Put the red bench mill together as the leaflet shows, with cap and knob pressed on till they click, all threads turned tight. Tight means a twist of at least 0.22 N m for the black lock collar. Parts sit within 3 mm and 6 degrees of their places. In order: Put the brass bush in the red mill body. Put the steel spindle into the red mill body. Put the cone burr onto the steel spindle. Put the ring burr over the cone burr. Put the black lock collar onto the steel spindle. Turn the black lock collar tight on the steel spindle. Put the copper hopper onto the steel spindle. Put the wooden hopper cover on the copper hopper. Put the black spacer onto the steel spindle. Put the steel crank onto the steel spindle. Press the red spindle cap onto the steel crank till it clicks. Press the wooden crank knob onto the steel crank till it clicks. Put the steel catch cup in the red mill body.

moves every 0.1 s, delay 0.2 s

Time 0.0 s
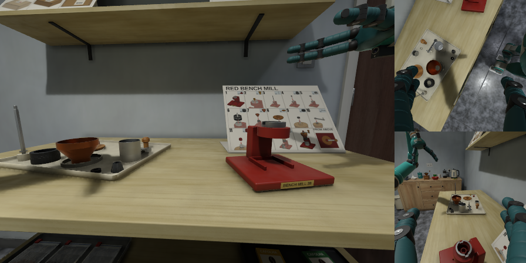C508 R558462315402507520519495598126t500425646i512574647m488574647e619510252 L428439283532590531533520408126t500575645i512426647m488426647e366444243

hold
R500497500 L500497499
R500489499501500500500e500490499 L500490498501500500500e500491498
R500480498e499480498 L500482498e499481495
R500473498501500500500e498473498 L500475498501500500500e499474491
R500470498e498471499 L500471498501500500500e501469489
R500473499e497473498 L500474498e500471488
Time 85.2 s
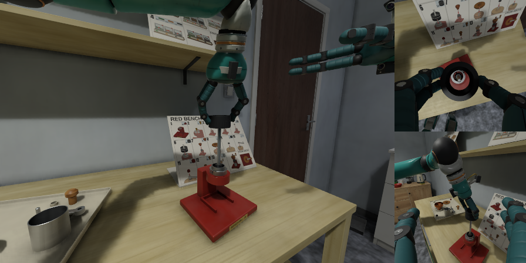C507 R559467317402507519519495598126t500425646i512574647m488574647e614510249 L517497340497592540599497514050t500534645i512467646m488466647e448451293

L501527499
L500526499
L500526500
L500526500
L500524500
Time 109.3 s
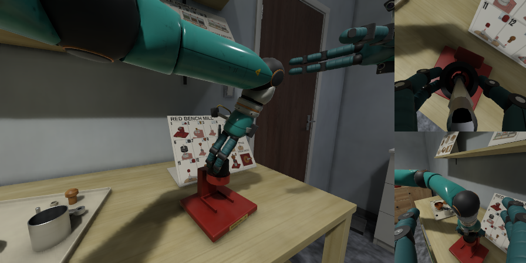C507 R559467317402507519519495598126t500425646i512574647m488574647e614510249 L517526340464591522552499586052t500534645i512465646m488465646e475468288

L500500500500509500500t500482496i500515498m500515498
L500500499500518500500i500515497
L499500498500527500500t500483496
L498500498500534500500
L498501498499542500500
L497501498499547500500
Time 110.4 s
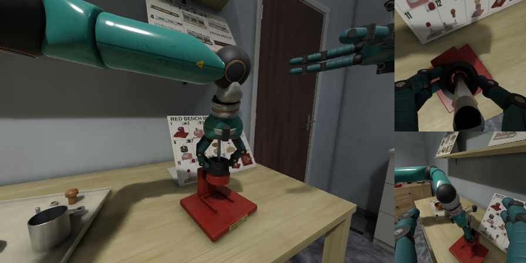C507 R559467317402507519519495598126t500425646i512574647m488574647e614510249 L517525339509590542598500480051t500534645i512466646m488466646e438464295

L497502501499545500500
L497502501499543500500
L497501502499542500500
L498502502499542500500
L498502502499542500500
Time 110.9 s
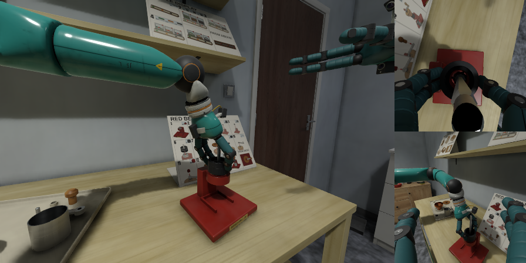C507 R559467317402507519519495598126t500425646i512574647m488574647e614510249 L516525339536590523554500416051t500534645i512466646m488466647e428467294

L498501503499541500500
L499501502499535500500
L499501502499527500500
L499501502499521501500
L499501501499516501500
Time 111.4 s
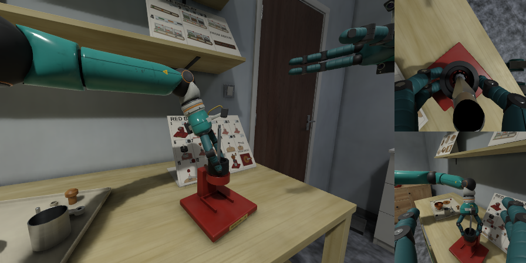C507 R559467317402507519519495598126t500425646i512574647m488574647e614510249 L516525340541590490477500403051t500534645i512466646m488466646e438474295

L499501501500511500500
L499501501500505500500
hold
hold
Lt500486497i500512498m500511498
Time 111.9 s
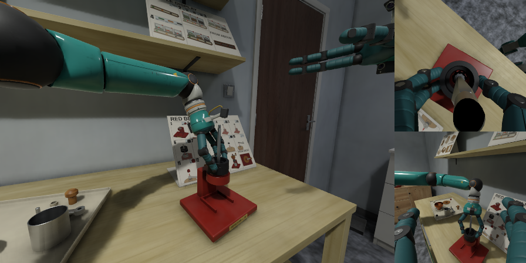C507 R559467317402507519519495598126t500425646i512574647m488574647e614510249 L516526340538591481456500410051t500534645i512466646m488466646e444474295

Lt500494499i500504499m500504499
Lt500501500i500499500m500499500
Lt500502500i500498500m500498500
Lt500503500i500497500m500497500
Lt500504500i500496500m500496500
L500500500500501500500t500506500i500494500m500495500
Li500496500
hold
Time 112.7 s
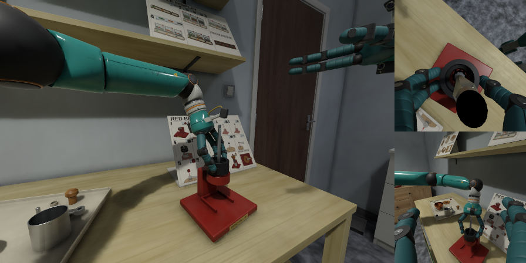C507 R559467317402507519519495598126t500425646i512574647m488574647e614510249 L515526340538591481456500410061t500539645i512461646m488461646e444474295

hold
L500500499500499500500
L500500499500492500500
L500501499500483500500
L499501499500474500500
L499500498500467500500
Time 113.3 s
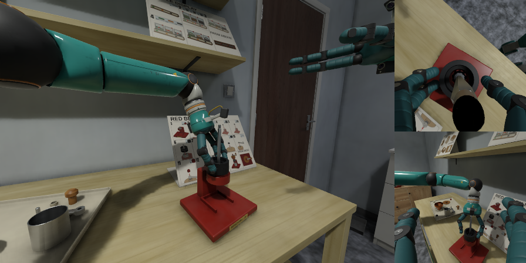C507 R559467317402507519519495598126t500425646i512574647m488574647e614510249 L516526340539591484463500407066t500542645i512459646m488459646e440474295

L500499497500461500500
L501500497500459500500
L501500498500458500500
L501500498500457500500
L502500498500457500500
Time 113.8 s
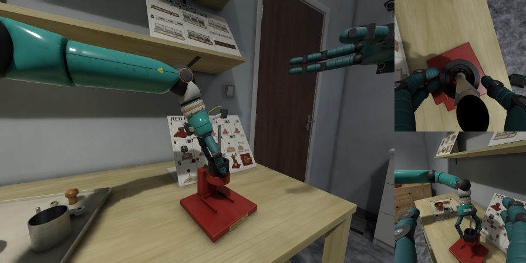C507 R559467317402507519519495598126t500425646i512574647m488574647e614510249 L516526339540591512530500405066t500542645i512459646m488459646e428469294

L502499498500455500500e514496502
L502500499500454500500
L503501500500450500500
L504499500501447500500
L504499500501445500500
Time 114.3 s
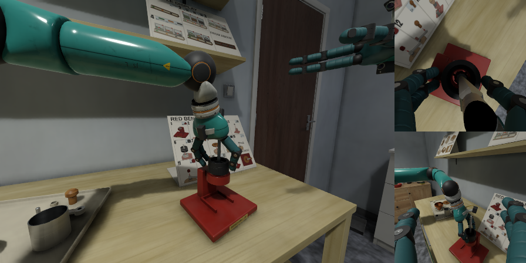C507 R559467317402507519519495598126t500425646i512574647m488574647e614510249 L516526339517591538591499459066t500542645i512459646m488459646e437466295

L504499501500444500500
L503500502500448501500
L502500502501455501500
L501500501501465501500
L501499500501475500500
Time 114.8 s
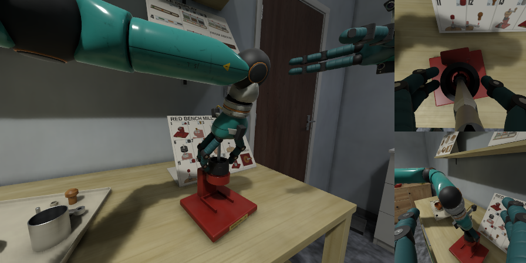C507 R559467317402507519519495598126t500425646i512574647m488574647e614510249 L517526340477591535584500555066t500542645i512459646m488459646e463467292

L501499501501481500500
L501500501500485500500
L501501500500489500500
hold
hold
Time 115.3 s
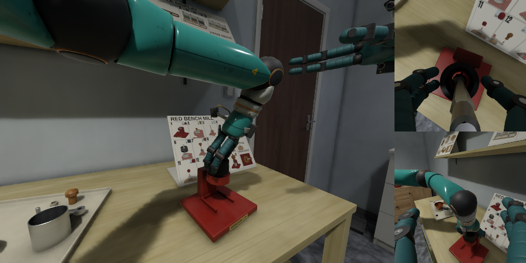C507 R559467317402507519519495598126t500425646i512574647m488574647e614510249 L517526340465591523554500584066t500542645i512459646m488459646e474468288

Lt500496500i500504500m500504500
Lt500493500i500507500m500506500
L500500501500500500500t500495500i500504500m500504500
Li500502500m500503500
Lt500495500i500505500m500505500
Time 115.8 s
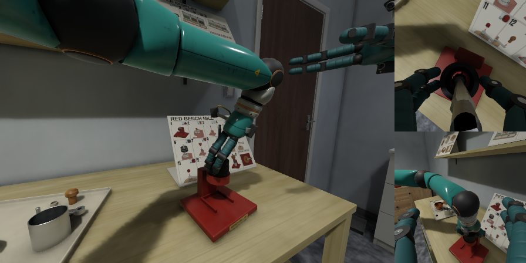C507 R559467317402507519519495598126t500425646i512574647m488574647e614510249 L517526340464591522552500586056t500537645i512464646m488463646e474468288

Lm500501500
Lt500495500m500499500
L500500500i500502500m500504500
Lt500490498i500507499m500510499
Lt500483496i500513498m500515498
L500500500500501500500t500482495i500514497m500515497
L500500500500509500500t500481495i500514497m500516497
L499500499500518500500i500514497
L499500499500527500500
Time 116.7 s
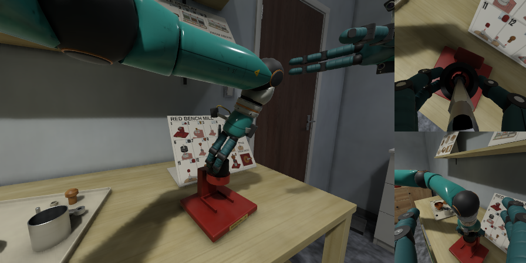C507 R559467317402507519519495598126t500425646i512574647m488574647e614510249 L517526340465591524557500582050t500533645i512467647m488465647e472468289

L498500499499534500500
L497501498499541500500
L497501499499547499500
L496501499499550499500
L496501499499550500500
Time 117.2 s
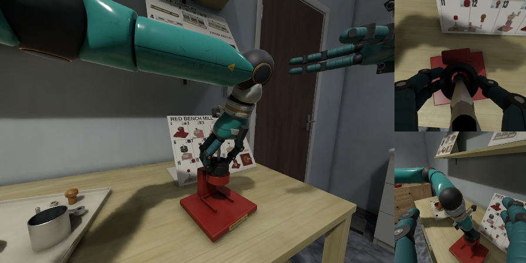C507 R559467317402507519519495598126t500425646i512574647m488574647e614510249 L517526340489591541596499527050t500533645i512467646m488465647e452465294

L496501500499551500500
L496501500499550500500
L496501501499547500500
L497501502499545500500
L497502502499543499500
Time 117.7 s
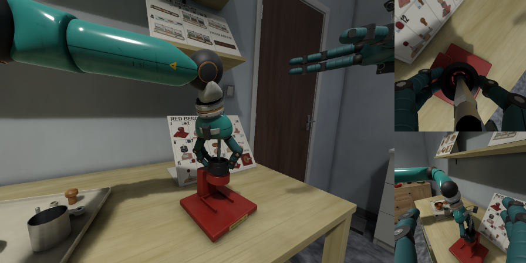C507 R559467317402507519519495598126t500425646i512574647m488574647e614510249 L517526339526591533578500438050t500534645i512467646m488466647e432466294

L497501502499543499500
L497501503499542500500
L498501503499543500500
L498501504499542500500
L499501503499535500500
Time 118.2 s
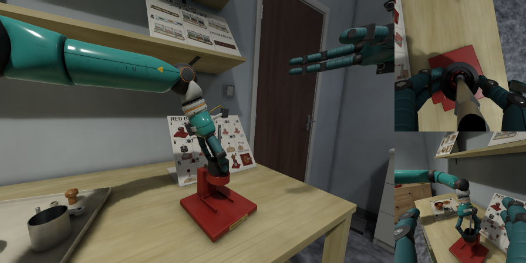C507 R559467317402507519519495598126t500425646i512574647m488574647e614510249 L516526340541591507517500401050t500534645i512467646m488466646e429471294

L499501503500527500500
L499501503500521500500
L499501502499516500500
L499501502499510500500
hold
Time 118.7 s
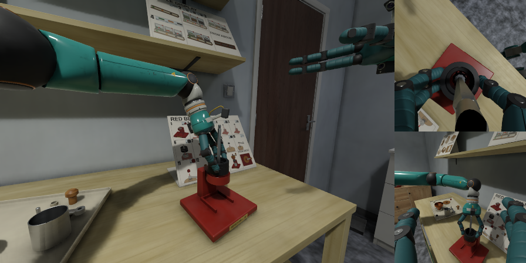C507 R559467317402507519519495598126t500425646i512574647m488574647e614510249 L516526340539591483460500409050t500534645i512468646m488466646e443474295

L499501502500501501500
hold
hold
L500500501500500500500
hold
hold
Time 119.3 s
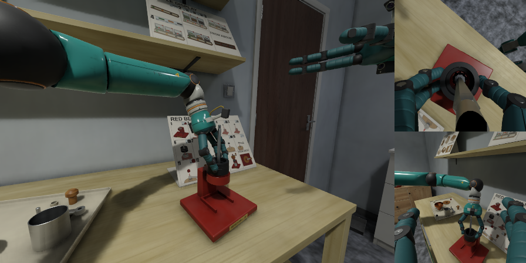C507 R559467317402507519519495598126t500425646i512574647m488574647e614510249 L516526340537591481455500411050t500534645i512468646m488466646e445474295

hold
L500500500500500500500
hold
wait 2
Li500512498m500514498
Lt500491498i500506499m500507499
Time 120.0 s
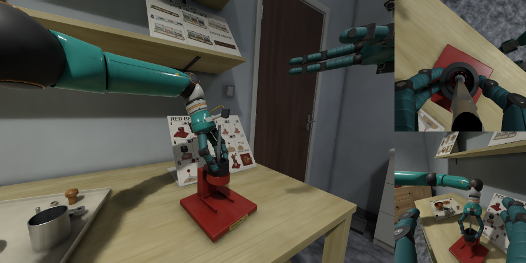C507 R559467317402507519519495598126t500425646i512574647m488574647e614510249 L516526340537591482455501411053t500535646i512466646m488465647e445474295

Lt500501500i500499500m500500501
Lt500502500i500499500m500499500
Lt500503500i500497500m500497500
Lt500503500i500496500m500496500
Lt500507500i500493500m500493500
Lt500505500m500496500
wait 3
L500500500499493500500
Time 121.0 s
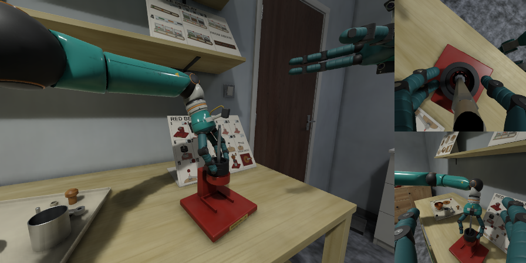C507 R559467317402507519519495598126t500425646i512574647m488574647e614510249 L516526340537591481455500411066t500542645i512459646m488459647e445474295

L499501501499485500500
L498501501500476500500
L498501499500468500500
L499500498500463500500
L500500497500460500500
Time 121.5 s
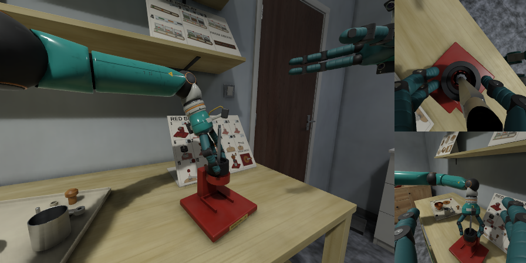C507 R559467317402507519519495598126t500425646i512574647m488574647e614510249 L516526340541591495488500401066t500542645i512459646m488459647e435474295

L500500497500459500500
L500500498500458499500
L502499498500457499500
L502500498500456500500e511492502
L503500498500455501500
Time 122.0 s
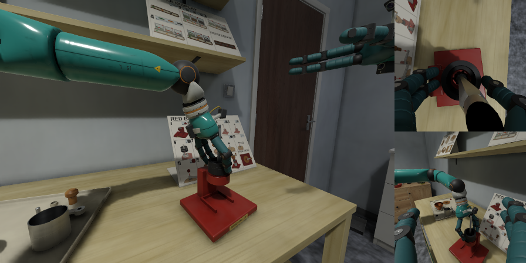C507 R559467317402507519519495598126t500425646i512574647m488574647e614510249 L516526340536591523554499416066t500542645i512459646m488459647e428469294

L503500500500453500500
L503499500501449500500
L503500500501446500500
L504499501501445500500
L503499502500446501500
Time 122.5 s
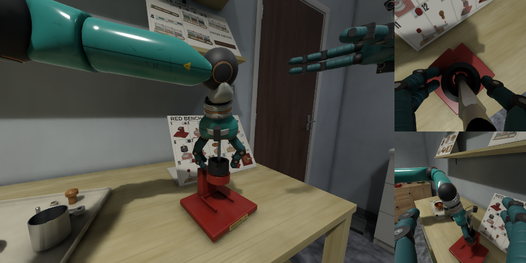C508 R557474316402507519518495598126t500425646i512574647m488574647e613516248 L515533339500591542600499502066t500542645i512459646m488459647e444472294

L503500501500452501500
L502500501501460500500
L501500501501471500500
L501499501500480500500
L501500501500484500500
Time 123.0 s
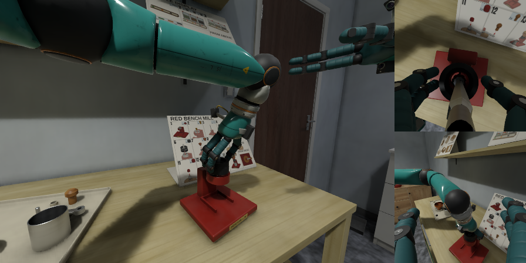C508 R557474316402507519518495598126t500425646i512574647m488574647e613516248 L515532339470591530570499572066t500542645i512459646m488459647e464474290

L501500500501487500500
L500500500501493500500
L500500501500498500500
hold
L500500500
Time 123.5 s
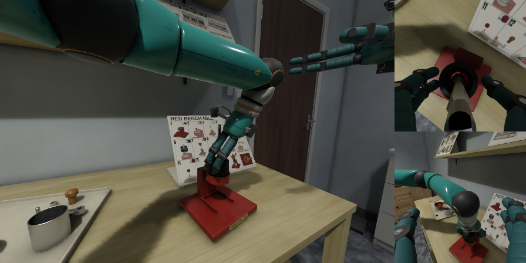C508 R557474316402507519518495598126t500425646i512574647m488574647e613516248 L515532339464591522551499586066t500542645i512459646m488459647e473475287

hold
hold
Lt500495500i500505500m500505500
Lt500496500i500502500m500502500
Lt500494500i500504500m500504500
Li500504500m500504500
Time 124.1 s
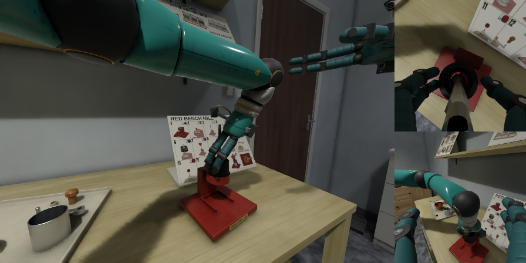C508 R557474316402507519518495598126t500425646i512574647m488574647e613516248 L515532339464591522551499586061t500539646i512461646m488461647e473475287

Lt500495500i500505500m500505500
Lt500495500i500505500m500500499
Li500505500
Lt500495499i500504500m500505499
Lt500489498i500509499m500511499
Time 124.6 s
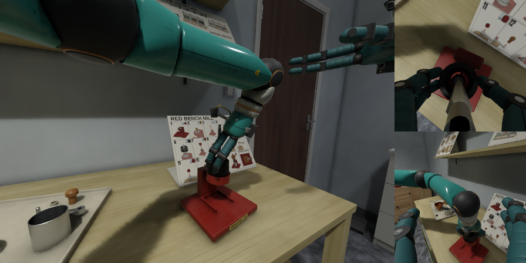C508 R557474316402507519518495598126t500425646i512574647m488574647e613516249 L515532339464591522551499586053t500533646i512465647m488462646e473475287

Lt500483495i500514497m500516497
L500500500500502500500
L500500500500509500500t500482495i500515497m500517497
L500500499500518500500
L500500499500528500500
L499500498499536500500
L499501498499543500500
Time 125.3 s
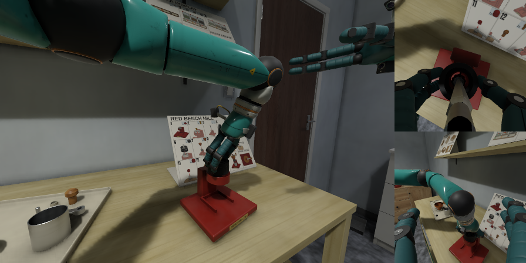C508 R557474316402507519518495598126t500425646i512574647m488574647e613516248 L515532339471590531572499570050t500532645i512466646m488464646e465473290

L498501498499548500500
L498501498499549499500
L497501498499550499500
L497501499499550500500
L497501499499549500500
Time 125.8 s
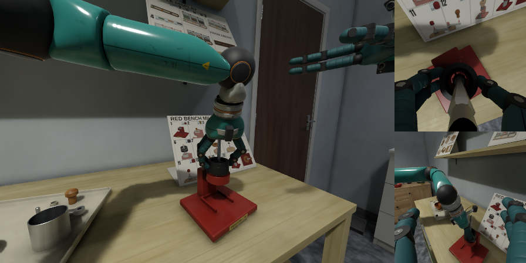C507 R559467317402507519519495598126t500425646i512574647m488574647e614510249 L517526340506590542599499487050t500532645i512467646m488464646e442465295

L497501500499547500500
L497501500499545500500
L497501500499543500500
L497501501499543500500
L498501502499543500500
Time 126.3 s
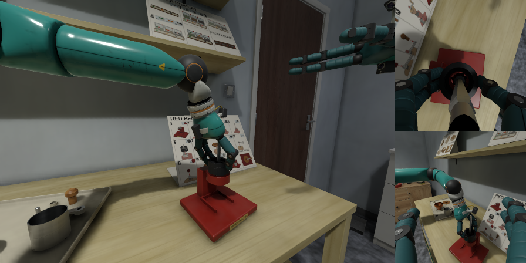C508 R557474316402507519518495598126t500425646i512574647m488574647e613516248 L515532338536590523553500415050t500532645i512467646m488464646e427475293

L498501502499543500500
L498501502499541500500
L499501502499534500500
L499501502499526500500
L499501502500521500500m500515498
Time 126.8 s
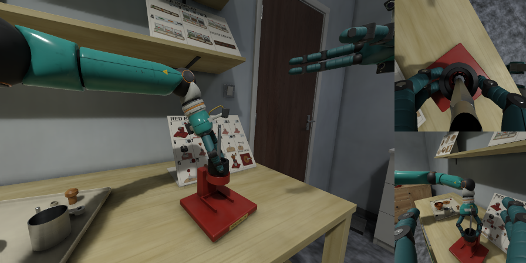C508 R557474316402507519518495598126t500425646i512574647m488574647e613516249 L515532339542590492481500402050t500532645i512467646m488465646e435481294

L499501501500516500500
L499501501500509501500
L499501501500504501500
hold
hold
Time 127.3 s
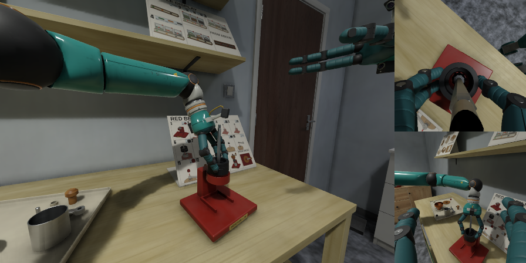C507 R559467317402507519519495598126t500425646i512574647m488574647e614510249 L516526339538591481456500410050t500532645i512467646m488464646e444474295

Lt500487497i500510498m500511499
Lt500496500i500503500m500503500
Lt500501500i500499500m500499500
Lt500502500i500498500m500498500
Lt500503500i500497500m500497500
Lt500505500i500496500m500496500
Lt500508500i500493500m500495500
Lt500506500i500495500m500498500
Li500497500m500499500
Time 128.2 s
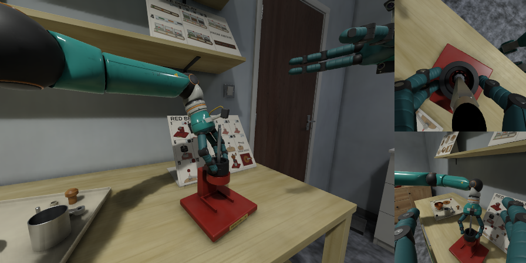C508 R557474316402507519518495598126t500425646i512574647m488574647e613516248 L514533339538591481457500410059t500538646i512463647m488461647e443481294

hold
L500500500500498500500
L500500500500491500500
L499500499500482500500
L499500498500472500500
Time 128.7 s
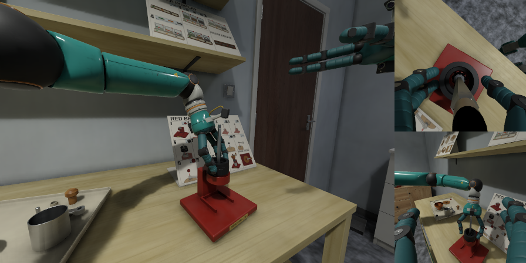C508 R558474316402507519518495598126t500425646i512574647m488574647e613516248 L515533339539591484462500407066t500542646i512459647m488459647e441481294

L499500499500465500500
L499500499500461500500
L500500498500459500500
L501500498500458500500
L502500498500457500500
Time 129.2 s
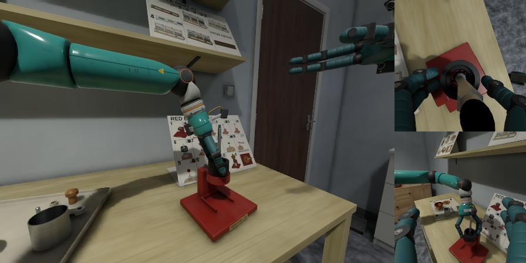C508 R557474316402507519518495598126t500425646i512574647m488574647e613516248 L514533339541591511526500403066t500542646i512459647m488459647e427478293

L502500498500457500500e506493501
L502500498500456500500
L502500499500454500500
L503499500501451500500
L504500500501447500500
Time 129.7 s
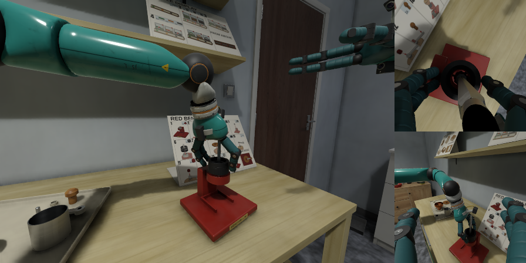C508 R557474316402507518518495598126t500425646i512574647m488574647e613516249 L515533338520591537589499454066t500542646i512459647m488459647e433473294

L504500500501445500500
L503499501501445500500
L503500502500449501500
L503499502500456501500
L502500501501466500500
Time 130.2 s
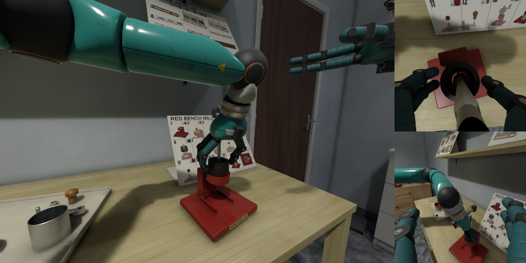C508 R557474316402507519518495598126t500425646i512574647m488574647e613516249 L515533339480591537587500550067t500542646i512459647m488459647e457473292

L501500501501476500500
L500500501500482500500
L500500501500485500500
L500500500501489500500
hold
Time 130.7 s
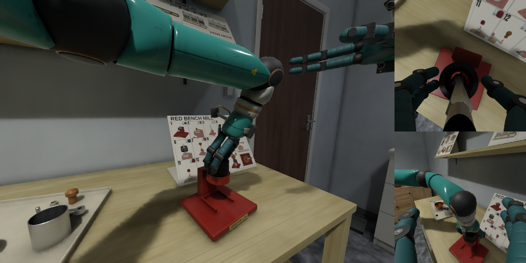C508 R557474316402507519518495598126t500425646i512574647m488574647e613516249 L515533339465591523555500584067t500542646i512459647m488459647e472475288

hold
Lt500499500i500501500m500501500
Lt500491500i500509500m500509500
Lt500497500i500502500m500502500
Lt500491499i500507500m500507500
Lt500495500i500505500m500501500
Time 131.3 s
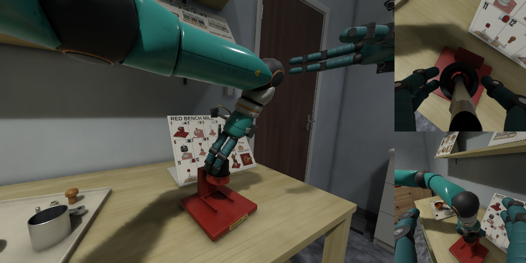C508 R557474316402507519518495598126t500425646i512574647m488574647e613516249 L515533339464591522551499586059t500538646i512463647m488462647e473475287

Lt500495500m500501500
Lt500498500i500501500m500502500
Lt500492498i500506499m500508499
Lt500485496i500511498m500513498
Lt500482495i500514497m500515497
hold
L501500500500505500500t500482495i500515497m500515497
L500500500499514500500
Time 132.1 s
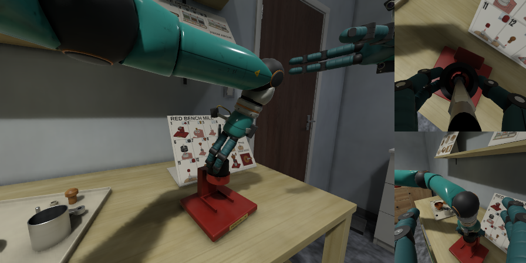C508 R557474316402507519518495598126t500425646i512574647m488574647e613516249 L515533339464591522551499586050t500533645i512466646m488465646e473475287

L500500499499524500500t500482496
L499500499500532500500
L499500499500539500500
L498500498499545500500
L498500498499541500500
